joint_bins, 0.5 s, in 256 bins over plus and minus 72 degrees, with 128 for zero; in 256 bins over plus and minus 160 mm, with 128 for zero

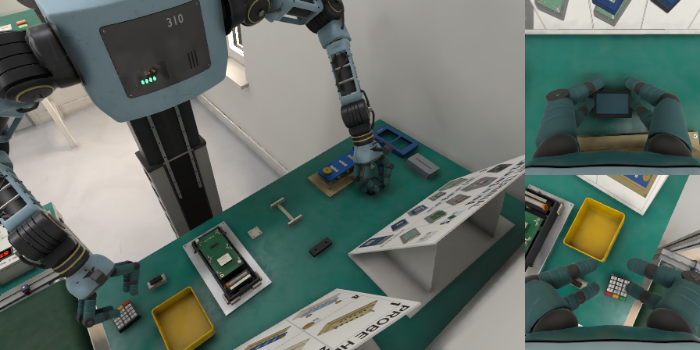R joints -46 35 15 131 44 -54 75, 339 -298 99, 50 23 -84, 42 -91 -1, 32, tips 19 -24 109, 19 24 109, -19 25 109, -19 -25 109. L joints -20 72 -24 102 27 -22 136, 415 415 28, 58 -4 -81, -7 -100 0, 24, tips 19 23 129, 19 -18 128, -19 -34 131, -19 34 131. Torso joints 862. Base. Camera 726 -189 741, -57 37 -73, 60 80 -6

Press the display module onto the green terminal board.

128 128 128 128 128 128 128 74 128 128 128 128 128 128 128 128 128 128 128 128 114 142 141 139 127 127 141 105 128 142 132 128 104 136 128 107 135 128 149 135 128 128 128 128
